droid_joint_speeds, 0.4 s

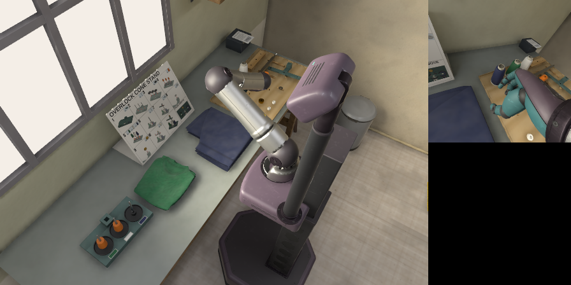R joints 3 56 -63 114 -65 -57 108, 448 -323 137, 29 25 -92, 65 -76 -1, 27, tips 15 18 124, 15 76 126, 6 44 74, -9 40 66, -21 39 59. Torso joints 710. Base. Camera -130 773 1363, 33 -51 -79, -84 -54 1

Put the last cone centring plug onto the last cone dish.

[0.50, 0.23, 0.03, -0.59, -0.13, 0.05, 0.39, 0.72, 0.000, 0.000, 0.000, 0.000, 0.000, 0.000, 0.000, 0.000, 0.000, 0.000, 0.000, 0.000, 0.000, 0.000, 0.000, -0.002, 0.000, 0.000, 0.000]
